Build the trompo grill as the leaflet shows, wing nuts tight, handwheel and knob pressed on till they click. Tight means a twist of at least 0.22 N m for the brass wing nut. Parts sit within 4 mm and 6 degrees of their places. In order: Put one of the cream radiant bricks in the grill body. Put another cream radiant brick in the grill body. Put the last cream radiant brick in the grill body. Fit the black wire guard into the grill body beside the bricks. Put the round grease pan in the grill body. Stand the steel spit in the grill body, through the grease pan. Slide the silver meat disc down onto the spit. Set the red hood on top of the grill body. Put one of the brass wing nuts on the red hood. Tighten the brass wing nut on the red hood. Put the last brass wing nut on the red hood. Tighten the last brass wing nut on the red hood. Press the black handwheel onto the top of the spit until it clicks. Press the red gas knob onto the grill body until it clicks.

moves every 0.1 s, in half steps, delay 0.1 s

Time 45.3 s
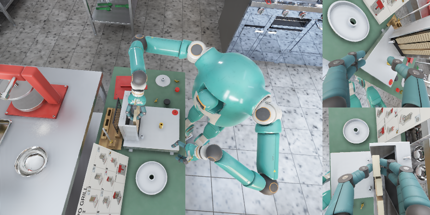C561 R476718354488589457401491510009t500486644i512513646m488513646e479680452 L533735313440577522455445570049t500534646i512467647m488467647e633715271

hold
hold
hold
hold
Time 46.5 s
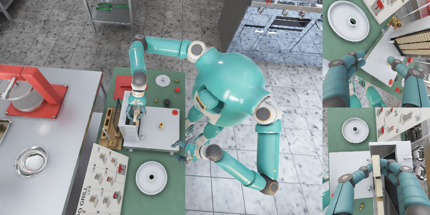C561 R475721354487589457401490510009t500486644i512513646m488513646e479681452 L533736313440577522455445570049t500534646i512467647m488467647e633715271

R500510500
hold
hold
R502504499500500510500
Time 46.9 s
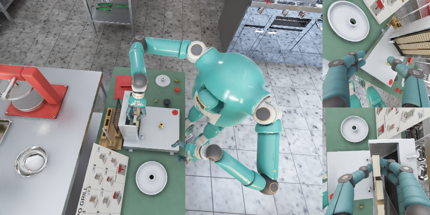C561 R475722354486590457401490510009t500486644i512513646m488513646e480682452 L533735313440577522455445570049t500534646i512467647m488467647e633715271

R503510500501500522500
R503514500501500524500
R503514500501500524500
R501514502503500523500t500526486i500474487m500475487
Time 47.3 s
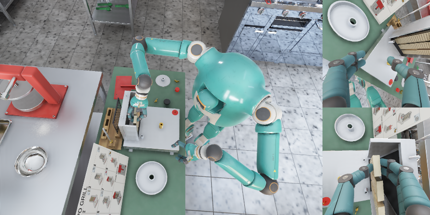C561 R476725354474587458403476510009t500487644i512514647m488513647e479683451 L533735313440577522455445570049t500534646i512467647m488467647e633715271

R500512500503500520500
R502506499501500514500i500472485
R500502500
Re500494500
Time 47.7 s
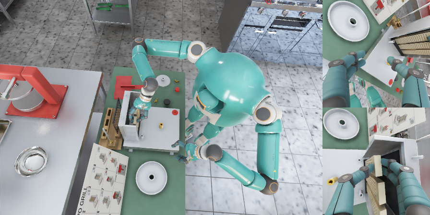C561 R476727354464584459407465510009t500488643i512516648m488513647e479684450 L533736313440577522455445570049t500534646i512467647m488467647e633715271

hold
hold
R497502500501500502500t500519491i500477489m500480490
Rt500506497i500492497m500493497
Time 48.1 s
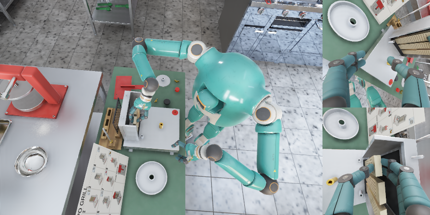C561 R476727354464584459407465510009t500488643i512516648m488513647e479683450 L533736313440577522455445570049t500534646i512467647m488467647e633715271

R500500500t500499500i500501500m500501500
Rt500498500i500502500m500502500
Rt500497501i500503500m500503500
Rt500496500i500503499m500503499
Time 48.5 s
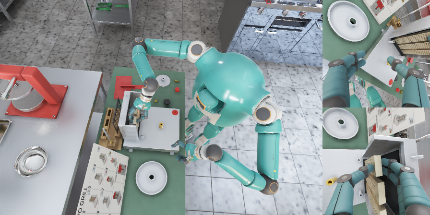C561 R476727354464584459407465510014t500486643i512519648m488516648e479683450 L533736313440577522455445570049t500534646i512467647m488467647e633715271

Ri500503499m500503499
hold
R500498500t500498501m500503500
R500484500t500498502i500499500m500502500
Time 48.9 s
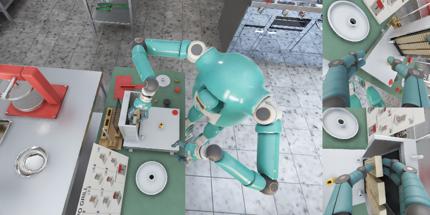C561 R476727354464584459407465510020t500483643i512522647m488519647e479683450 L533736313440577522455445570049t500534646i512467647m488467647e633715271

R500466500t500497502m500501500
R500456500i500499499
R501456502
R501464502t500499500
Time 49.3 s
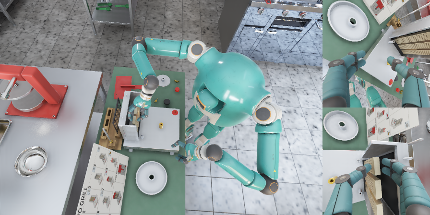C561 R476719354464584459407465510023t500480645i512520647m488520647e479679449 L533735313440577522455445570049t500534646i512467647m488467647e633715271

R500472500
R498486501
R500494500
Ri500499500
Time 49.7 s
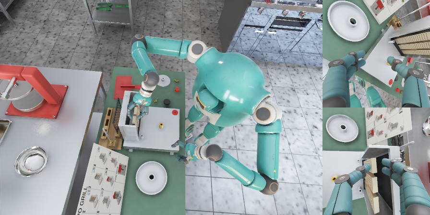C561 R476715354464584459407465510024t500479645i512521646m488520647e479677449 L533736313440577522455445570049t500534646i512467647m488467647e633715271

hold
hold
hold
hold
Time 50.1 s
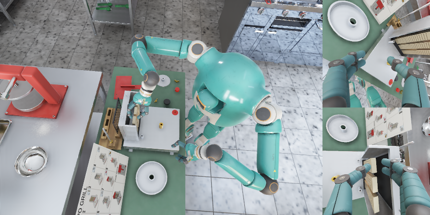C561 R476714354464584459407465510024t500479645i512520646m488520647e479677449 L533736313440577522455445570049t500534646i512467647m488467647e633715271

hold
hold
hold
hold
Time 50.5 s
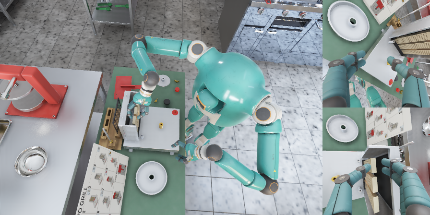C561 R476714354464584459407465510024t500479645i512520646m488520647e479677449 L533736313440577522455445570049t500534646i512467647m488467647e633715271

hold
R492488506508484504500t500497500i500503500m500502500
R487476513513466507500
R482468516517456509500
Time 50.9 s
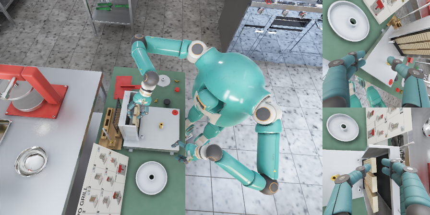C561 R475713355465585459407463501026t500478645i512521646m488521647e479675451 L533736313440577522455445570049t500534646i512467647m488467647e633715271

R481468517520452510500
R479468516521450511500m500501500
R478474514520448510500e504476512
R479478511519446511500
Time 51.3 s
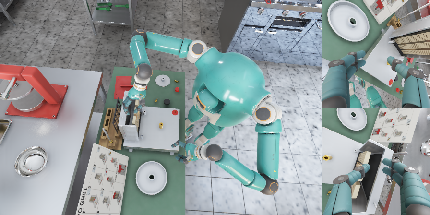C561 R471706358473588461417458463029t500476645i512523646m488523647e480670454 L533736313440577522455445570049t500534646i512467647m488467647e633715271

R477480513516446511500
R477484513516446511500
R476488511516446511500
R476490508513446510500
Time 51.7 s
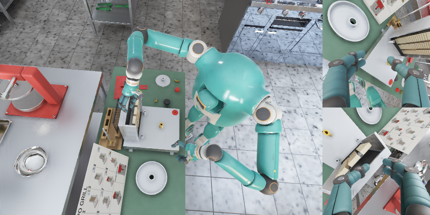C561 R466702361482591463442459429029t500476645i512523646m488523647e480668454 L533735313440577522455445570049t500534646i512467647m488467647e633715271

R475492510512444509500
R473496511512444509500
R471498512510444510500
R471500512507444510500
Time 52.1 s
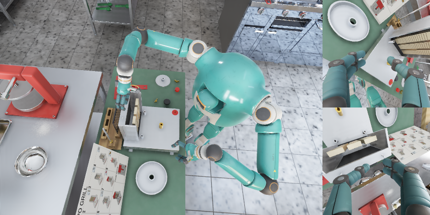C561 R460701363491593465479464409029t500476645i512523646m488523647e480669453 L533735313440577522455445570049t500534646i512467647m488467647e633715271

R471502512506444508500
R470504513506444508500
R468506514506444508500e499500488
R467510516503444508500e498500491
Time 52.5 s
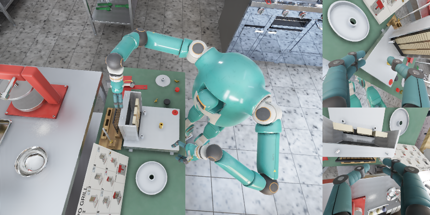C561 R454702366499595468520468407029t500476645i512523646m488523647e480670451 L533735313440577522455445570049t500534646i512467647m488467647e633715271

R468512514503444508500
R467522516502444506500
R467520516499444506500
R469530516498444507500
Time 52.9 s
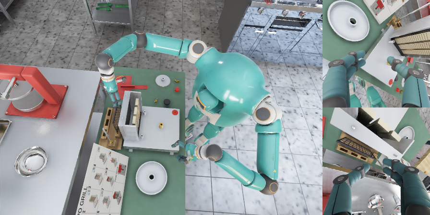C561 R447705370508595471558472423029t500476645i512523646m488523647e479672447 L533735313440577522455445570049t500534646i512467647m488467647e633715271

R472536516498442507500
R476544518496444505500
R482554519495444504500
R491566517494444505500
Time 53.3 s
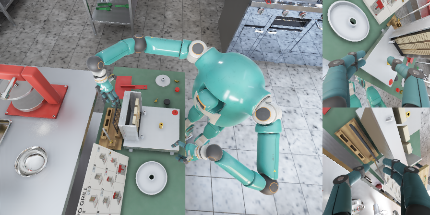C561 R441714374516595474585473455029t500476645i512523646m488523647e478677444 L533735313440577522455445570049t500534646i512467647m488467647e633715271

R498570514494448505500
R504562512495458504500
R506546508495468504500e501516504
R504526505497482502500e501504504
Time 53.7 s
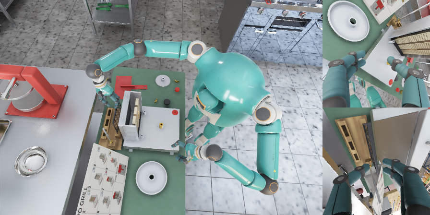C561 R441728377523595477596474488029t500476645i512523646m488523647e478683444 L533736313440577522455445570049t500534646i512467647m488467647e633715271

hold
hold
hold
hold
R504520495500502500500t500501500m500499500
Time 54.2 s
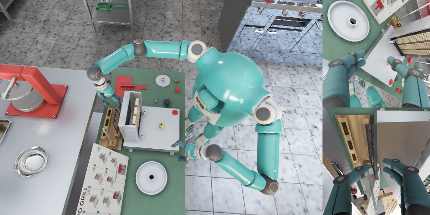C561 R442730377523595477597475493029t500476645i512523646m488523647e478683445 L533736313440577522455445570049t500534646i512467647m488467647e633715271

R507540492500504500500t500506498i500496499m500495498
R508546491t500503500i500497500m500496500
R507534492t500505499i500496499m500496499
R505520496t500511497i500491498m500491498
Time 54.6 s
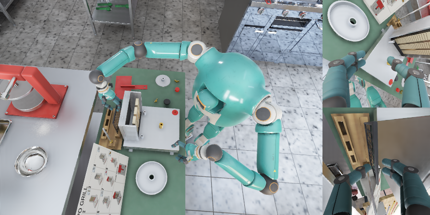C561 R443737376523595477596475492023t500480645i512520646m488520646e479687445 L533736313440577522455445570049t500534646i512467647m488467647e633715271

Rt500501500i500499500m500499500
Rt500507498i500494499m500494499
Rt500498503i500501502m500500502
Rt500501502i500498501m500498501
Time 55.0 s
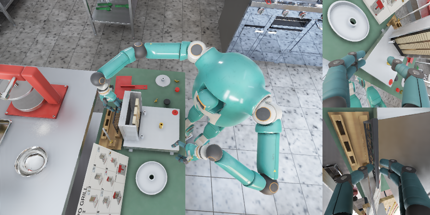C561 R443739375523595477596475492012t500486643i512515645m488515645e479687445 L533735313440577522455445570049t500534646i512467647m488467647e633715271

Rt500501502i500498501m500498501
Rt500504500i500496500m500496500
Rt500505500i500496500m500495500
Rt500505500i500496500m500495500
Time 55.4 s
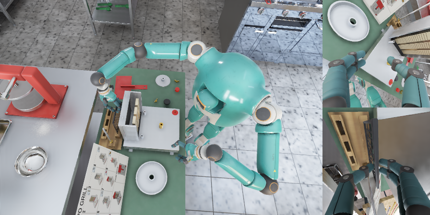C561 R443739375523595477596475492008t500488645i512513646m488512647e479687445 L533736313440577522455445570049t500534646i512467647m488467647e633715271

Rt500499500i500496500m500500499
Ri500498500m500500499
Rt500509496i500495498m500493497
Rt500518492i500490495m500487495
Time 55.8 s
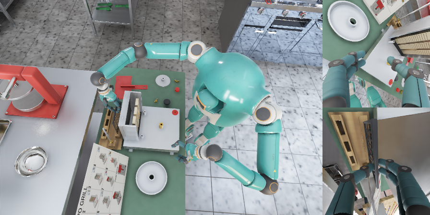C561 R443739375523595477596475492006t500488645i512510647m488512646e479687445 L533736313440577522455445570049t500534646i512467647m488467647e633715271

Rt500523488i500486493m500483493
Rt500521489i500486493m500483493
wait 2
R500480500
R500462500
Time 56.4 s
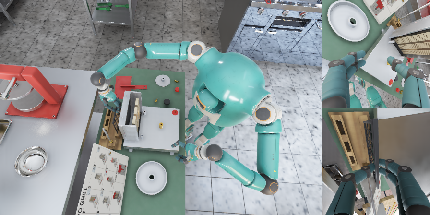C561 R443739375523595477596475492002t500491645i512510646m488511646e479687445 L533736313440577522455445570049t500534646i512467647m488467647e633715271

R500448500
R501450502
R500456500
R500466500
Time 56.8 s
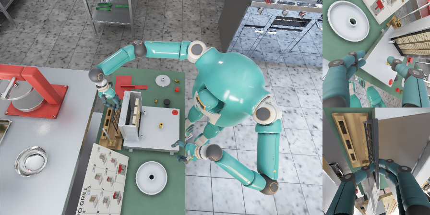C561 R443728375523595477596475492002t500491645i512510646m488511646e478682445 L533735313440577522455445570049t500534646i512467647m488467647e633715271

R500482500
hold
hold
hold
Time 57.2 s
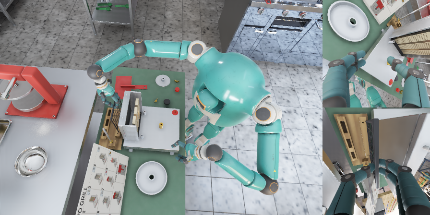C561 R443725375523595477596475492002t500491645i512510646m488510646e478681444 L533736313440577522455445570049t500534646i512467647m488467647e633715271

hold
R502498499e500488503
Re499474506
R500498500e501466504
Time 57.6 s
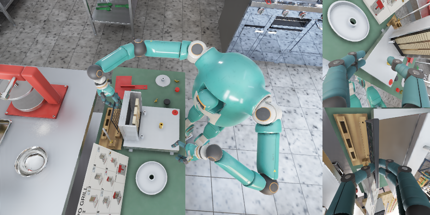C561 R443725375523595477596475492002t500491645i512510646m488510646e478679445 L533736313440577522455445570049t500534646i512467647m488467647e633715271

Re502464503
R500498500e501464502
Rt500519490m500483492e500466500
R502500499e502466499
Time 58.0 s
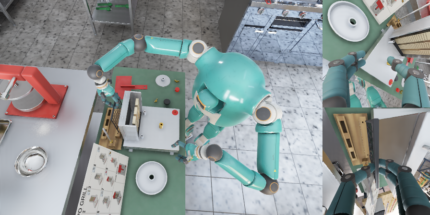C561 R443725375523595477596475492002t500491645i512510646m488510646e479671445 L533736313440577522455445570049t500534646i512467647m488467647e633715271

Re503464498
Re502468496
R501500502500500497500e502470493
Re504468492
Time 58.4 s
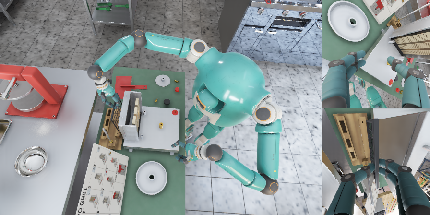C561 R443725375523595477596475492002t500490645i512510646m488510646e479664444 L533736313440577522455445570049t500534646i512467647m488467647e633715271

R500496500e507466492
Re505470491
hold
hold
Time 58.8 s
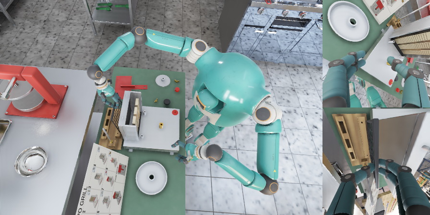C561 R443725375523594477596474492002t500490645i512510646m488510646e480659443 L533735313440577522455445570049t500534646i512467647m488467647e633715271

hold
hold
hold
R496468501500502500500t500526485i500480490m500477488
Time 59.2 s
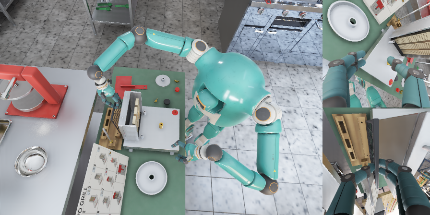C561 R443725375523594477596474492002t500490645i512510646m488510646e480659443 L533736313440577522455445570049t500534646i512467647m488467647e633715271

R488434501t500527483i500479489m500476487
R484404499501504502500t500528483e509464485
R483392498501504502500m500476487e510458477
R485380497500504500500e512458470
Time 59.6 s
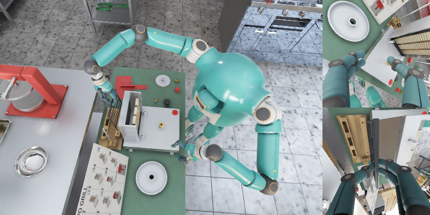C561 R441710375522595477596475489002t500491645i512510646m488510646e482652440 L533735313440577522455445570049t500534646i512467647m488467647e633715271

R489380499500506500500e512460466
R495374496501506502500e518454461
R503378498501506502500e518456458
R519382498501508502500e520454474
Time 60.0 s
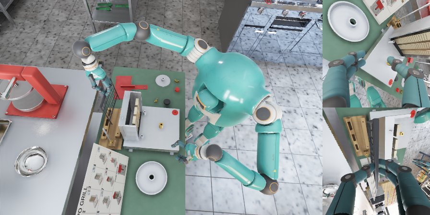C561 R439683375521595476596475485002t500491645i512510646m488510646e485643432 L533736313440577522455445570049t500534646i512467647m488467647e633715271

R536384505501508502500e526450498
R561400514501508502500e524452535
R583416519501506502500e527454568
R598448523501504502500e527468585
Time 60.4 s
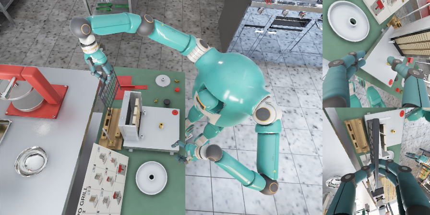C561 R449660376518595474595477479002t500491645i512510646m488509646e491632439 L533735313439577522455445570049t500534646i512467647m488467647e633715271

R607474521e521484587
R613502512500498500500e519498581
R610532499500494500500e514506565
R594566481500492500500e503514540
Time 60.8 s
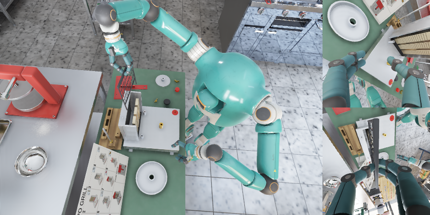C561 R472657379517595475595478479002t500491645i512510646m488509646e494631456 L533736313440577522455444570049t500534646i512467647m488467647e633715271

R573582467500490500500e497514520
R544604461502488499500e488518497
R520616460500488500500
R503618465499490498500
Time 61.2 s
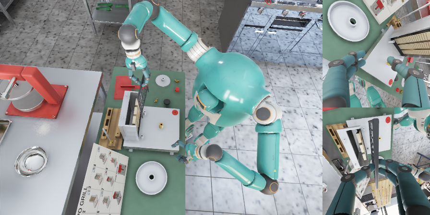C561 R486676373517596477597479486002t500491645i512509646m488509646e492635457 L533736313440577522455445570049t500534646i512467647m488467647e633715271

R496618472499492498500
R493614480500492500500e479530483
R490602487498494501500e483528485
R491580495498496501500e487522490
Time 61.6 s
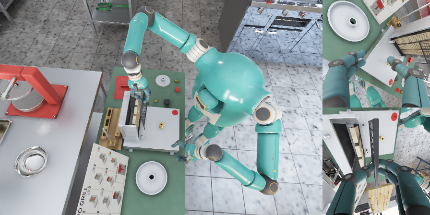C561 R485701367519596478597479493002t500491645i512509646m488509646e487642453 L533736313440577522455445570049t500534646i512467647m488467647e633715271

R493558498500496500500
R497534500
hold
hold
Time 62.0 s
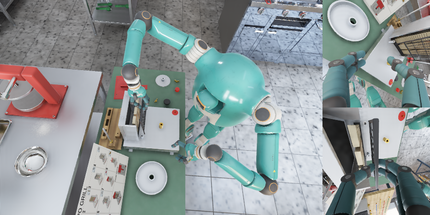C561 R484712367519596478598479495002t500491645i512509646m488509646e486644452 L533735313440577522455445570049t500534646i512467647m488467647e633715270

hold
hold
hold
hold
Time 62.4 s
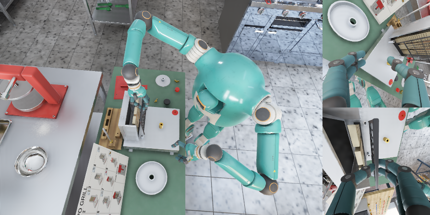C561 R484712367519596478598479495002t500491645i512509646m488509646e486644452 L533736313440577522455445570049t500534646i512467647m488467647e633715270

R500498500
hold
hold
R500500500496502508500
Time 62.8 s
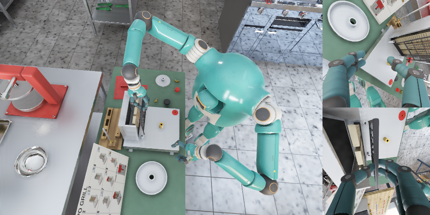C561 R484712367519596478598479495002t500491645i512509646m488509646e486644452 L533736313440577522455445570049t500534646i512467647m488467647e633715270

R499502498497502515500
R500500500499502511500
hold
hold
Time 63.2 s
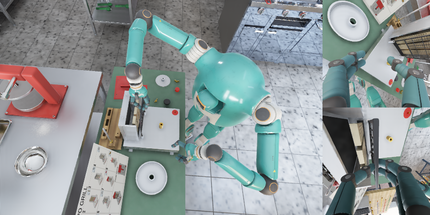C561 R484712367512596476599486494002t500491645i512509646m488509646e487644453 L533735313440577522455445570049t500534646i512467647m488467647e633715270

hold
hold
hold
hold
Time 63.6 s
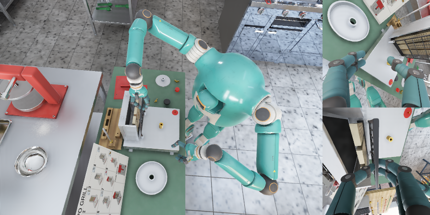C561 R483712367512596476599486494002t500491645i512509646m488509646e487644453 L533736313440577522455445570049t500534646i512467647m488467647e633715270

R498508501498498501500
R498518501
R501520502
R502516499
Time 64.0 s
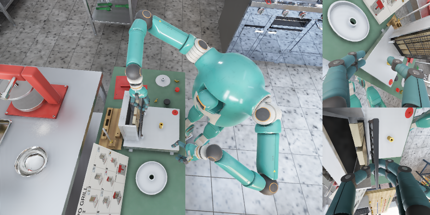C561 R483715367512596476599486495002t500491645i512509646m488509646e486645453 L533736313440577522455445570049t500534646i512467647m488467647e633715270

R500510500
hold
hold
hold
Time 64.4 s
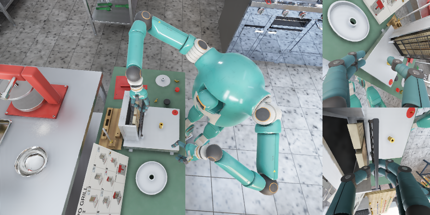C561 R483717367512596476599486495002t500491645i512509646m488509646e486645453 L533736313440577522455445570049t500534646i512467647m488467647e633715270

R500518500
R502536499
R504538499e497504492
R504528499e498502494
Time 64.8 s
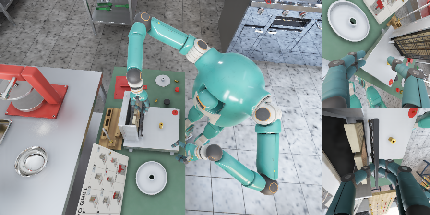C561 R484723367512596476599486495002t500491645i512509646m488509646e485647452 L533736313440577522455445570049t500534646i512467647m488467647e633715271

R503514500
hold
R500498500
hold
R500500500t500521489i500484493m500481491
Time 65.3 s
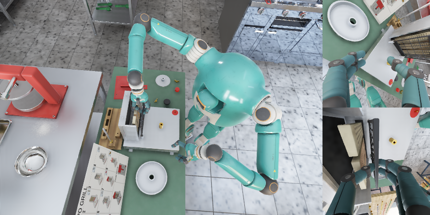C561 R484725367512596476599487495004t500489645i512510646m488510646e485647452 L533735313440577522455445570049t500534646i512467647m488467647e633715271

Rt500507497i500494498m500493497
Rt500499500i500501500m500501500
Rt500498500i500502500m500502500
Rt500497500i500503500m500503500
Rt500497500i500504500m500504500
Rt500494500i500505500m500505500
hold
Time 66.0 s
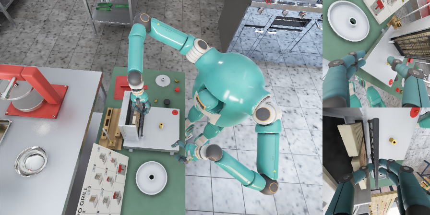C561 R484725367512596476599487495011t500485645i512514646m488514646e485647452 L533736313440577522455445570049t500534646i512467647m488467647e633715271

Rt500497500
Rt500499500
R500496500
R500478500
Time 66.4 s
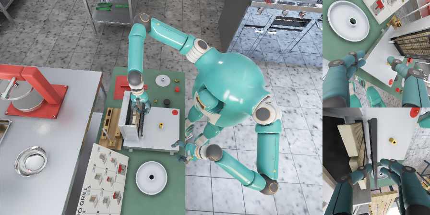C561 R484725367512596476599487495017t500482645i512517646m488517646e485647452 L533736313440577522455445570049t500534646i512467647m488467647e633715271

R500458500
R500452500
R500462500
R500478500
